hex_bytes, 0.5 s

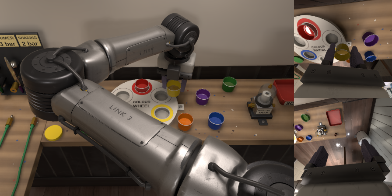R 495 327 546, 0 100 0, 100 0 4, 94. L 72 558 553, 0 100 0, 96 0 -27, 42. Base. Camera 637, -1 75 66, 100 1 0

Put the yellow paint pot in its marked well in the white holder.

80080080080080080000057E7219117F38026C7923800800800
